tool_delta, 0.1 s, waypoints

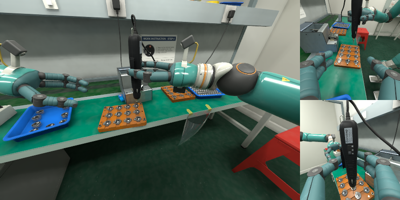R -34 73 273, -97 -3 24, 24 6 97, 32, tips 0 -26 146, 12 23 147, -12 23 146. L -201 128 245, 88 41 25, 27 -1 -96, 84, tips 0 51 145, 12 -49 146, -12 -50 146. Base. Head -18 31. Camera 241, 0 52 85, 100 0 0

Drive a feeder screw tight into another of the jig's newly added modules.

R485489496500500500485t500512497i500491497m500488496 L500500500500500500499t500500499i500500500m500500500 B500501500 E501500
